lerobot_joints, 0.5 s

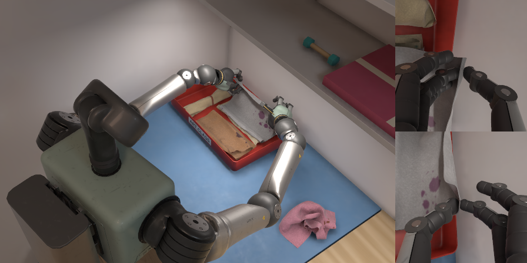R joints 54 5 -33 49 -37 -18 67, 837 39 141, 64 61 -47, 68 -17 71, 0, tips 0 -12 146, 23 30 147, 0 5 143, -23 30 147. L joints 49 18 -21 57 -24 -42 -143, 882 259 129, 80 -6 -59, 59 -5 81, 0, tips 0 11 145, 23 -19 146, 0 -6 144, -23 -19 147. Torso joints 730. Base. Camera -284 -606 1349, 50 47 -73, 69 -73 1
{"right_j1.pos": 54.3, "right_j2.pos": 5.1, "right_j3.pos": -32.6, "right_j4.pos": 49.0, "right_j5.pos": -37.2, "right_j6.pos": -18.3, "right_j7.pos": 67.0, "right_grip.pos": 0, "right_thumb_x.pos": 0.0, "right_thumb_y.pos": -11.7, "right_thumb_z.pos": 145.7, "right_index_x.pos": 23.0, "right_index_y.pos": 29.6, "right_index_z.pos": 146.9, "right_middle_x.pos": 0.0, "right_middle_y.pos": 4.6, "right_middle_z.pos": 142.7, "right_ring_x.pos": -23.0, "right_ring_y.pos": 29.7, "right_ring_z.pos": 147.0, "left_j1.pos": 48.7, "left_j2.pos": 17.8, "left_j3.pos": -21.3, "left_j4.pos": 57.2, "left_j5.pos": -24.0, "left_j6.pos": -41.5, "left_j7.pos": -142.7, "left_grip.pos": 0, "left_thumb_x.pos": 0.0, "left_thumb_y.pos": 11.0, "left_thumb_z.pos": 145.3, "left_index_x.pos": 23.0, "left_index_y.pos": -19.4, "left_index_z.pos": 146.5, "left_middle_x.pos": 0.0, "left_middle_y.pos": -6.4, "left_middle_z.pos": 144.3, "left_ring_x.pos": -23.0, "left_ring_y.pos": -19.1, "left_ring_z.pos": 146.6, "t1.pos": 730.2, "forward.pos": 0.0, "left.pos": 0.0, "turn_left.pos": 0.0}

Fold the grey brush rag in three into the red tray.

{"right_j1.pos": 57.2, "right_j2.pos": 3.3, "right_j3.pos": -33.1, "right_j4.pos": 40.6, "right_j5.pos": -36.2, "right_j6.pos": -14.2, "right_j7.pos": 64.1, "right_grip.pos": 0, "right_thumb_x.pos": 0.0, "right_thumb_y.pos": -7.4, "right_thumb_z.pos": 143.7, "right_index_x.pos": 23.0, "right_index_y.pos": 29.6, "right_index_z.pos": 146.9, "right_middle_x.pos": 0.0, "right_middle_y.pos": -3.3, "right_middle_z.pos": 138.7, "right_ring_x.pos": -23.0, "right_ring_y.pos": 30.5, "right_ring_z.pos": 147.6, "left_j1.pos": 51.0, "left_j2.pos": 16.5, "left_j3.pos": -22.9, "left_j4.pos": 50.9, "left_j5.pos": -22.0, "left_j6.pos": -37.2, "left_j7.pos": -144.6, "left_grip.pos": 0, "left_thumb_x.pos": 0.0, "left_thumb_y.pos": 7.8, "left_thumb_z.pos": 144.3, "left_index_x.pos": 23.0, "left_index_y.pos": -19.5, "left_index_z.pos": 146.4, "left_middle_x.pos": 0.0, "left_middle_y.pos": 0.8, "left_middle_z.pos": 140.9, "left_ring_x.pos": -23.0, "left_ring_y.pos": -18.7, "left_ring_z.pos": 146.6, "t1.pos": 730.2, "forward.pos": 0.0, "left.pos": 0.0, "turn_left.pos": 0.0}
